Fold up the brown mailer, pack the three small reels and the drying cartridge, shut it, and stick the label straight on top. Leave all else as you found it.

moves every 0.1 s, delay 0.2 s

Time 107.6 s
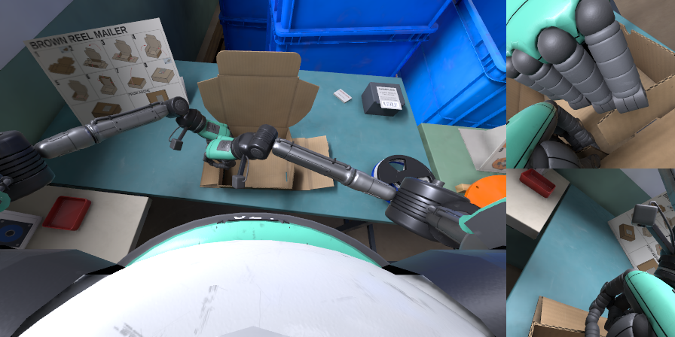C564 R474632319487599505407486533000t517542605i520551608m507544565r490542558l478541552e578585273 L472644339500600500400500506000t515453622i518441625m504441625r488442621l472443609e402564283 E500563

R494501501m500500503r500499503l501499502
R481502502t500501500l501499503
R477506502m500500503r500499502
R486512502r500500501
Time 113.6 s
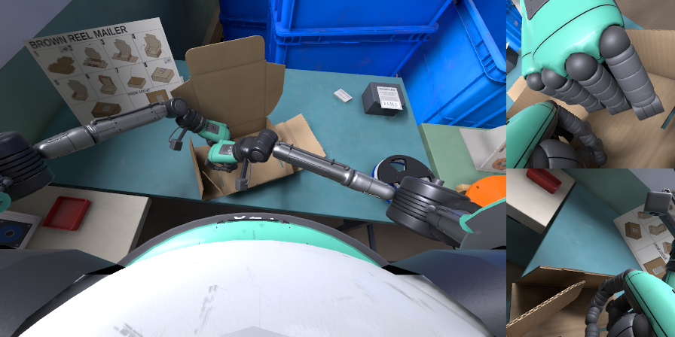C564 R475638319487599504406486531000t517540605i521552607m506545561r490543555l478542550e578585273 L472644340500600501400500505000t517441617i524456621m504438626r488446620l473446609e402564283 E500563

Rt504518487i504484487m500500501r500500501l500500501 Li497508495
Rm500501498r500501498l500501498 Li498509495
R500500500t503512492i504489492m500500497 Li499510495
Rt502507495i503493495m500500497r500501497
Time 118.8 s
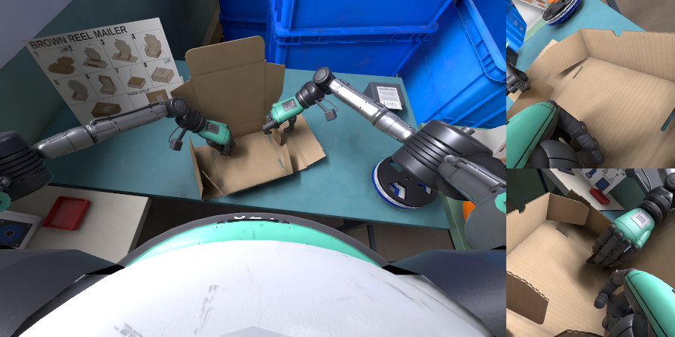C564 R522638354487599496404486476028t516517607i517577608m507544574r490540566l479539559e577569291 L472644339500600500400500505000t513442618i521453622m502437627r487445621l473446609e401564283 E500563

hold
Rm499500503
hold
R501502500m499500504
hold
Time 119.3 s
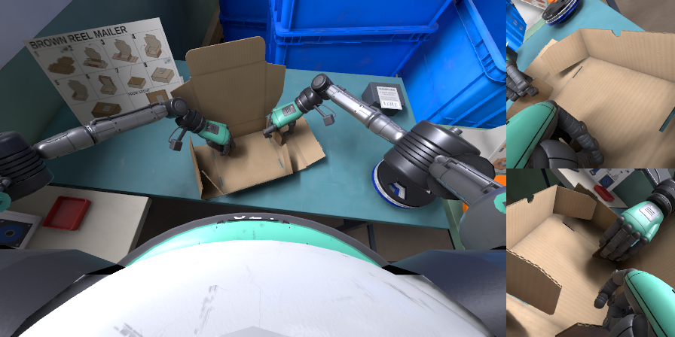C564 R523642354487599497404486475028t516517607i517577608m506543572r490540566l479539559e575570292 L471644339500600500400500505000t513442618i521454622m502437627r487445621l473446609e401564283 E500563

Rt501503500i500497500m500500503
R500502500t501506500i500495500m500501502
R500501500i500495500
Ri500495500
Ri501495500
Ri501495500
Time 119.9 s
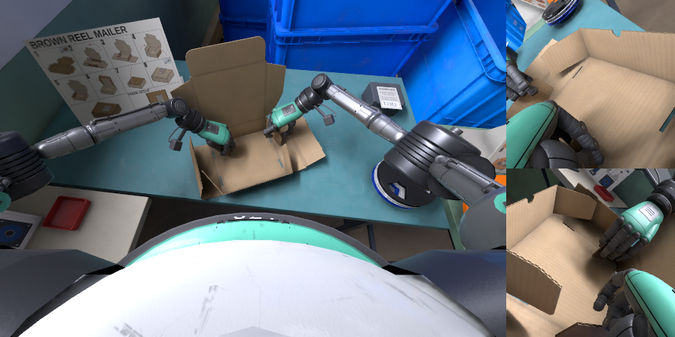C564 R523642354487599497404487475021t517522607i517573608m506543573r490540566l479539559e575570292 L471644339500600500400500505000t513442618i521454622m502437627r487445621l473446609e401564283 E500563

Rt500495500i501495500
Rt499495500i500495500
Ri500495500
Ri500495500
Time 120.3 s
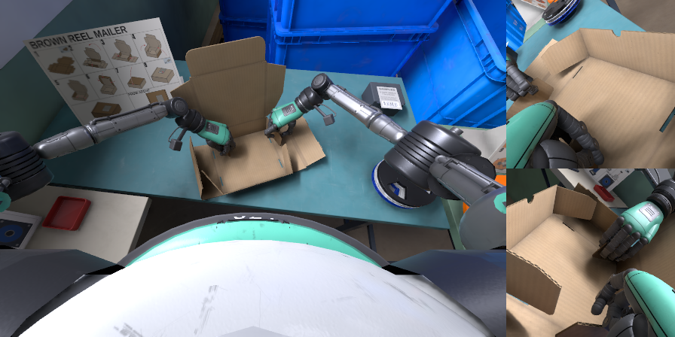C564 R523642354487599497404487475018t517523607i518567608m506544573r490540566l479539559e575570292 L471644339500600500400500505000t513442618i521454622m502437627r487445621l473446609e401564283 E500563

Ri501495500
Ri501495500
Ri500495500
Ri500495500
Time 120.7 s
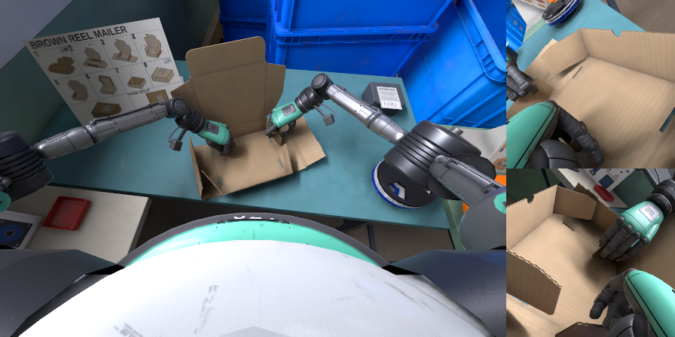C564 R523642354487599497404487475019t516519607i518562608m506544573r490540566l479539559e575570292 L471644339500600500400500505000t513442618i521454622m502437627r487445621l473446609e401564283 E500563

Ri500495500
Ri501494500
Rt500501499i500499499m500500501
Rt501508498i501494496m501500500r500500499l500500499
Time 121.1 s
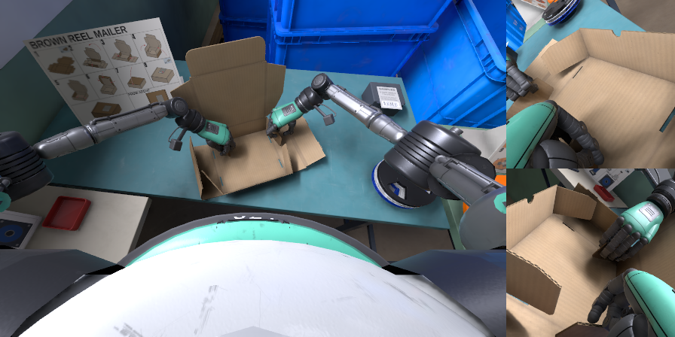C564 R523642354487599497404487475016t516519607i518556608m506544573r490540566l479539559e575570292 L471644339500600500400500505000t513443618i521454622m502437627r487445621l473446609e401564283 E500563

Rt502516495i503488491m500500498r500500497l500500498
Rt502523493i504482487m500500497l501500497
Rt502520493i503484489m500500497r500500497
Rt503520492i504483489m500500497r500500497l501501497
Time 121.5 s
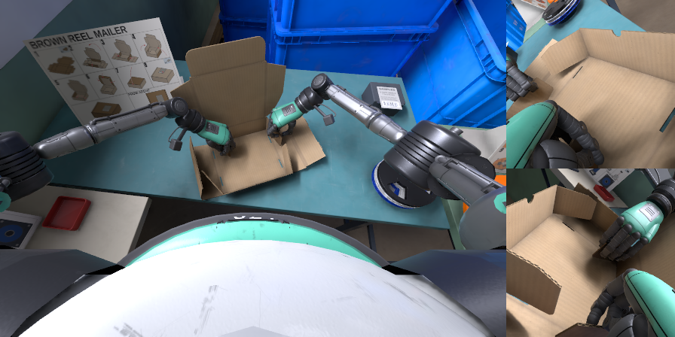C564 R523642354487599497404487475006t517526605i520549605m506543572r490540565l479539558e575570292 L471644339500600500400500505000t513442618i521454622m502437627r487445621l473446609e401564283 E500563

Rt503520490i504482487m500500497
Rt503520488i505481484m500500497r500500497l500500498
Rm500500497r500500497l500500498
R502501501500501500500t503519486i505480482m500500497l500500498
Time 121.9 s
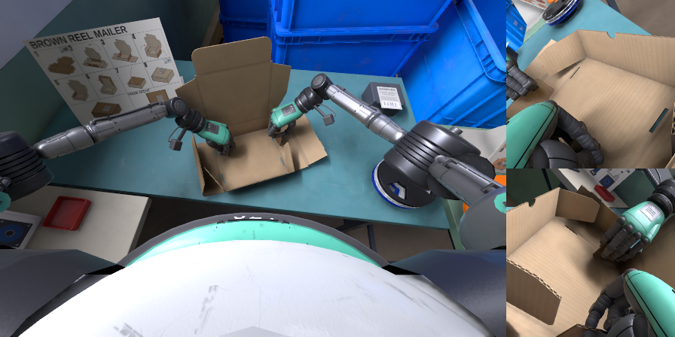C564 R522642354487599496404487474000t517533607i520547606m506544568r490540561l479540555e575570292 L471644339500600501400500505000t513443618i521454622m502437627r487445621l473446609e401564283 E500563

R502501500500502500500 L501500501499501500500
R503501498500503500500i505481482m500501498r500501498l500501498 L502500501
R504502495500504500500 L503500501500503500500
R505502491500505500500 L503500501500504500500
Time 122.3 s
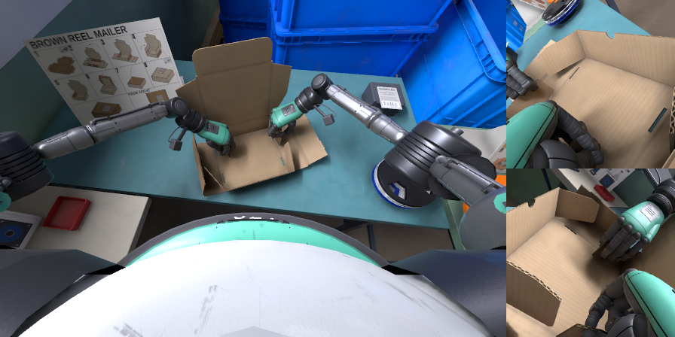C564 R523642354487599497404487475000t517534607i520548607m506544565r490540559l479540553e575570291 L471644339500600500400500506000t513443618i521454622m502437627r487445621l473446609e402564283 E500563

R506502489500507500500i505480482m500501499r500501499l500501499 L504500502500505500500
R506501487499508501500 L505501502499506500500
R506501486499508501500 L507501502499507500500
R506502485500508501500i505480481r499502499 L507501502500508500500
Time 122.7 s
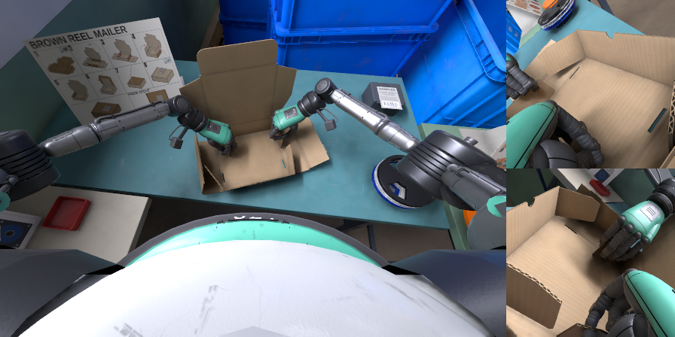C564 R524642351488599498402487482000t517534607i520548607m506545563r490541557l478541551e582572287 L473644340500600500401500512000t513443618i521454622m502437627r487445621l473446609e404564284 E500563

R506502485500509500500e522500483 L507501502500508501500
R506503485499509500500 L507501502500508501500
R505502485499508501500 L507501502500507500500
R504502486499508501500 L507501502499506500500
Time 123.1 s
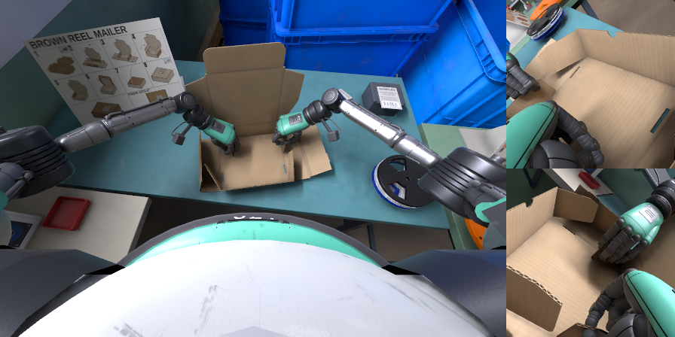C564 R527643346487599500401487494000t517534607i520548607m506545563r490542556l478542551e591573279 L476645341500600500403500523000t513443618i521454622m502437627r487445621l473446609e408565287 E500563

R504502488500507500500 L505501501499506500500
R503502490500505500500 L505501501500505500500
R502502492499504501500 L503501501500504501500
R501501495499503501500 L502501500
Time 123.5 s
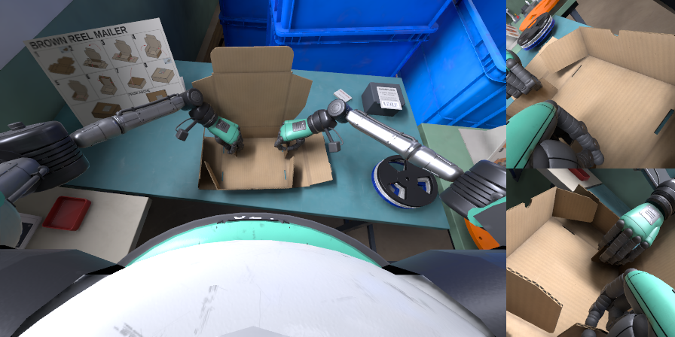C564 R529643341487599501401487505000t517534607i520548607m506545563r490543556l478542551e597573273 L478645342501600500405501532000t513443618i521454622m502437627r487445621l473446609e413566290 E500563

R500501497 L501501500
hold
R500501498
hold
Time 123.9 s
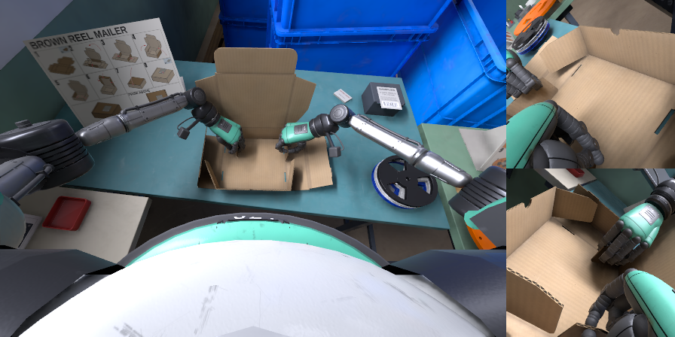C564 R529643339487599501401487510000t517534607i520548607m506545563r490543556l478542551e599573271 L479645342500600500407500536000t513443618i521454622m502437627r487445621l473446609e415566291 E500563

Lt502504502i500496502m501506498
R500503498 Lt501501501i500499501m501502500
R499505498 Lt500501500i500499500m500499500r500499500l500499500
R499506498 Lt500502500i500498500r500498500l500498500
R498508498 Lt501503500i500497500m501499499r500497500l500497500
R498510498 Lt501504501i500496501m501499499r500497500l500497500
R498511498t503519486i505481483 L500499500t501512503i501491502m501496499r500494500l500493500
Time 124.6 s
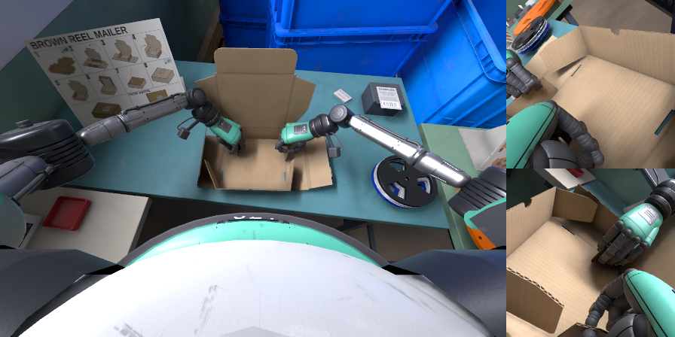C564 R529643339487599502401487510000t517534607i520548607m506545563r490543556l478542551e599573271 L479646342500600500407500536000t512443617i521454621m501434627r487443621l473444609e415566291 E500563

R498511498 L500490499t501524505i502484504m501492498r500490500l500491500
R498511498 L500480498499500499500t502532506i502477505m502487498r500487500l500487500
L499475497499497497500t502534506i502476505m502484499r500484500l498482500e481489496
L498475496499492495500t502528503i500474502m502484500r500481500l499482500
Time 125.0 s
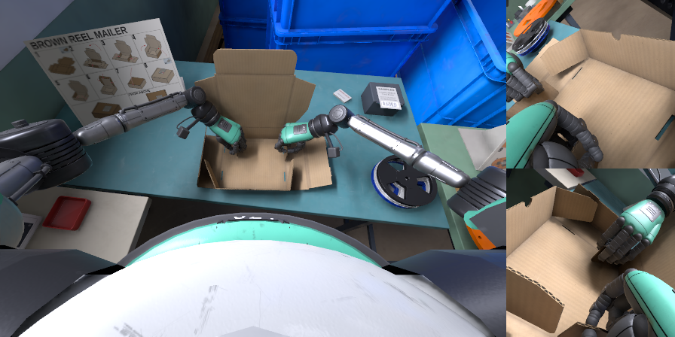C564 R529644339487599502401487510000t517534606i520549606m506545563r490543556l478542551e599573272 L479643341500600500407500536004t511456620i522445623m502428625r487435621l473436609e414566291 E500563

L497475495498488493500t501524501i499476500m501485500r500481500l500480499
L496475494497485491500t501521500i498477499m500484500r500482500l500482497
L494476494497485489500t501517500i498484499m500487500r500486500l500486496
L491478495497486488500m500494500r500491500l500492497
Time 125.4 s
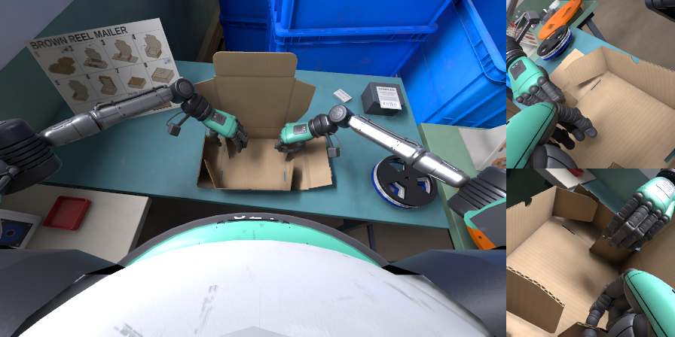C564 R529644339487599502401487510000t517534606i520549606m506545563r490543556l478542551e599573272 L479631339508600499403508523065t514491624i522413626m504408625r487413621l472412609e404562287 E500563

L485483497498487486500i500497500m501500500
L478487498500488485500m500502500
L475489498500489484500m500502500
L475490498500490484500
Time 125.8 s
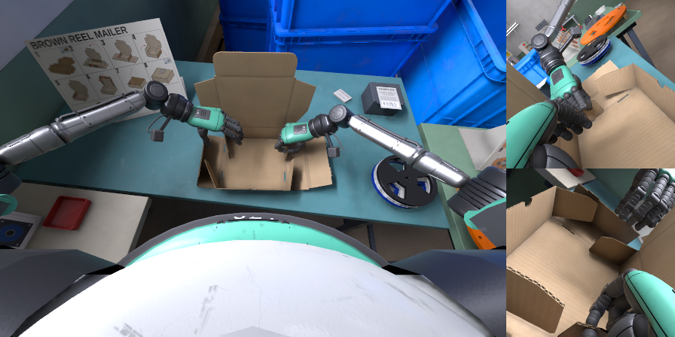C564 R529644339487599502401487510000t517534606i520549606m506545563r490543556l478542551e599573272 L474622336527596500404527503089t515505624i521401625m504400625r487401622l473402606e393560277 E500563

L476491499501490484500
L476492499501489484500e487497474
L476499499501490484500e493504476
L476509500502491483500e501517476
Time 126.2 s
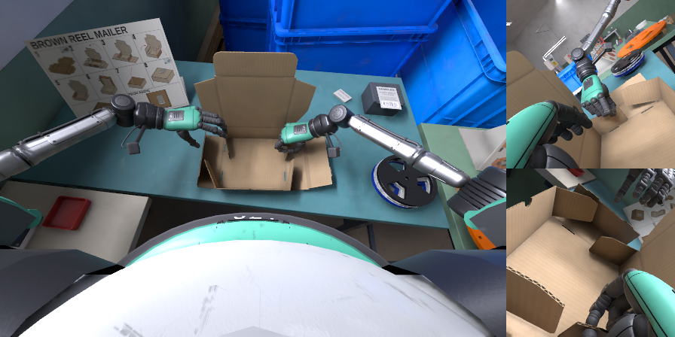C564 R529644339487599502401487510000t517534606i520549606m506545563r490543556l478542551e599573272 L465617335548588508413548489089t515505624i521401626m504401625r487401622l473402606e385560264 E500563

L477521500503492482500e511530477
L478528501504493483500e520537481
L484532501503495487500e527537487
L490534501502496491500e530534494
